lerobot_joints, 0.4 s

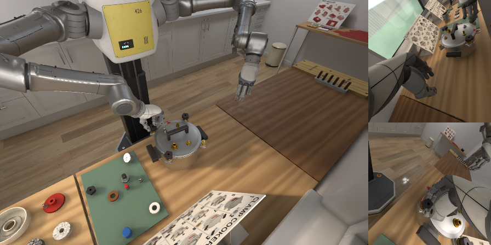R joints 78 65 -97 130 89 -31 -23, 471 -127 158, 0 -2 -100, -9 100 -2, 25, tips 15 29 134, 26 71 135, 6 70 135, -11 43 66. L joints 72 80 -83 118 90 -34 -2, 602 271 232, 0 0 -100, -57 82 0, 32, tips 15 -27 135, 26 -74 136, 7 -75 136, -11 -43 71. Torso joints 803. Base. Camera 956 -342 703, -55 44 -71, 61 79 2
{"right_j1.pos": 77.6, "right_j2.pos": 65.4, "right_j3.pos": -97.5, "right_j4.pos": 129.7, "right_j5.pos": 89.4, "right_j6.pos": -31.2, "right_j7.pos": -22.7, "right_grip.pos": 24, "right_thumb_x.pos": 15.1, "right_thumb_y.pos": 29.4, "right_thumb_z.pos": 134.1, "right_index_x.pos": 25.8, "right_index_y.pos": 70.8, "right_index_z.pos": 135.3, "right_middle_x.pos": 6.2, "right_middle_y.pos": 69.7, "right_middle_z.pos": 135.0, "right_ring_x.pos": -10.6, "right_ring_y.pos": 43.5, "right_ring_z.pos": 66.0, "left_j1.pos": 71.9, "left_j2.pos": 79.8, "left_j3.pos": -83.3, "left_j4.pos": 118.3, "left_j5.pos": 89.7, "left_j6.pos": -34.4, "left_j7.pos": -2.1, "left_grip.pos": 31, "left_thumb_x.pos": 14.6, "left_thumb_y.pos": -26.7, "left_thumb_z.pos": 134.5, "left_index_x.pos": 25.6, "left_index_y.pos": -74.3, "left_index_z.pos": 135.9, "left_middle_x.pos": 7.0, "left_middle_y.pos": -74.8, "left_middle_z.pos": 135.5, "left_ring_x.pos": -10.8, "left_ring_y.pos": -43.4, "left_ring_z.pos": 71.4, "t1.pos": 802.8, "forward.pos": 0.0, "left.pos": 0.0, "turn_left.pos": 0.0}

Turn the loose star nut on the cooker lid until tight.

{"right_j1.pos": 60.0, "right_j2.pos": 68.4, "right_j3.pos": -87.0, "right_j4.pos": 137.1, "right_j5.pos": 45.0, "right_j6.pos": -38.6, "right_j7.pos": 30.0, "right_grip.pos": 10, "right_thumb_x.pos": 15.5, "right_thumb_y.pos": 35.6, "right_thumb_z.pos": 132.3, "right_index_x.pos": 25.3, "right_index_y.pos": 66.9, "right_index_z.pos": 134.3, "right_middle_x.pos": 6.4, "right_middle_y.pos": 65.7, "right_middle_z.pos": 133.6, "right_ring_x.pos": -10.6, "right_ring_y.pos": 43.6, "right_ring_z.pos": 64.7, "left_j1.pos": 71.9, "left_j2.pos": 79.9, "left_j3.pos": -83.0, "left_j4.pos": 118.5, "left_j5.pos": 89.7, "left_j6.pos": -34.6, "left_j7.pos": -2.1, "left_grip.pos": 30, "left_thumb_x.pos": 14.4, "left_thumb_y.pos": -26.8, "left_thumb_z.pos": 134.5, "left_index_x.pos": 25.7, "left_index_y.pos": -74.2, "left_index_z.pos": 135.9, "left_middle_x.pos": 7.0, "left_middle_y.pos": -74.7, "left_middle_z.pos": 135.5, "left_ring_x.pos": -10.8, "left_ring_y.pos": -43.4, "left_ring_z.pos": 71.5, "t1.pos": 801.3, "forward.pos": -0.1, "left.pos": -0.2, "turn_left.pos": 0.0}
